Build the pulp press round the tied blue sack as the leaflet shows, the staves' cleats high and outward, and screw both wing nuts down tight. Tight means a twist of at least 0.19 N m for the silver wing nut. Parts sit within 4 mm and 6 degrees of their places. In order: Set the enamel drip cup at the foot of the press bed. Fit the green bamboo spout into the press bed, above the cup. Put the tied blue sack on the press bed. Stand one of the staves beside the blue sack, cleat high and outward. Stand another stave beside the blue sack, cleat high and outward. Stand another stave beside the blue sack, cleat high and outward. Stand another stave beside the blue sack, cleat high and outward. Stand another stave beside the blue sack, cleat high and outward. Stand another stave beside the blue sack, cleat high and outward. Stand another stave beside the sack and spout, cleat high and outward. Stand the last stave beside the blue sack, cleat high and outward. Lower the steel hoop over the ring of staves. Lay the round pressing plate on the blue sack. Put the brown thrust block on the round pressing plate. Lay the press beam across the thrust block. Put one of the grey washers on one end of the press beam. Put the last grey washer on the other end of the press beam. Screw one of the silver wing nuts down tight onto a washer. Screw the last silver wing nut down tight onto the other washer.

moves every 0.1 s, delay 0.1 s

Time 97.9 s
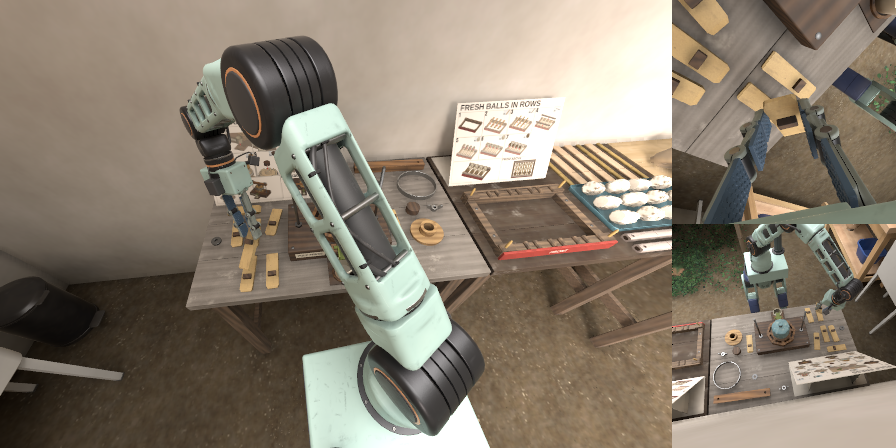C551 R442630350515594469589473463035e488527315

R550475501522511478500
R548476503523512480500
R546476506525512481500
R540476511527511484500
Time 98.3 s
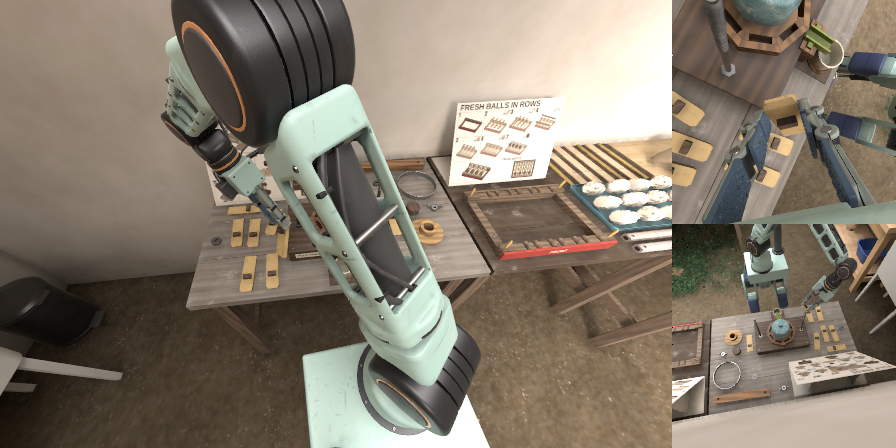C551 R466618351543590498568466435035e490515298

R534477517530511486500
R524484522530509489500
R515493525526506492500
R509504522519504495500
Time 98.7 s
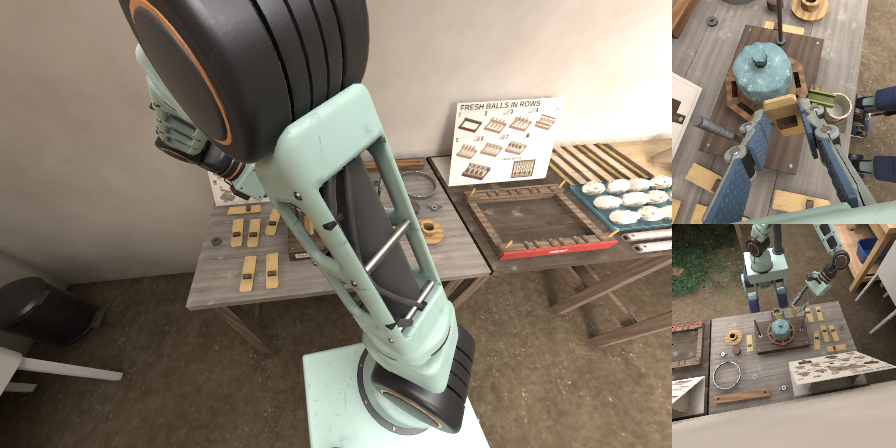C551 R479610357558578523553485417035e491510288

R508513518513502498500
R506517511
R505516506
R503512502
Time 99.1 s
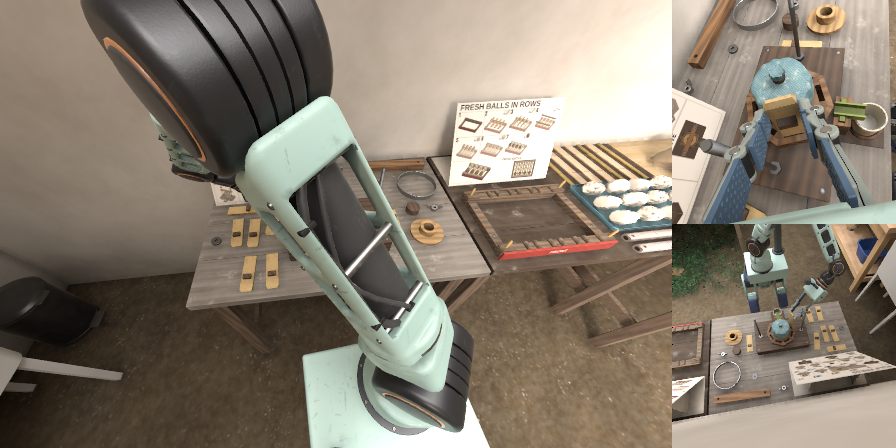C551 R483615365562570536550500413035e487513288

R502507500
R500503500
hold
hold
